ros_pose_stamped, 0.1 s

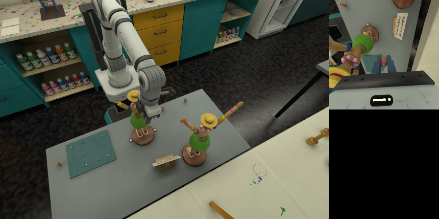R 571 -41 1065, -2 -16 -99, 100 -8 0, 16. Base. Camera 924 -171 1662, -49 30 -82, 51 86 1
pose: {position: {x: 0.5712, y: -0.0412, z: 1.0648}, orientation: {x: 0.731, y: 0.677, z: -0.060, w: 0.054}}
gripper: {position: 0.0157}
base: {forward: 0.0000, left: 0.0000, turn_left: 0.000}

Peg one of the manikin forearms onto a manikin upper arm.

pose: {position: {x: 0.5454, y: -0.0071, z: 1.1023}, orientation: {x: 0.728, y: 0.674, z: -0.095, w: 0.081}}
gripper: {position: 0.0000}
base: {forward: 0.0001, left: 0.0000, turn_left: 0.000}
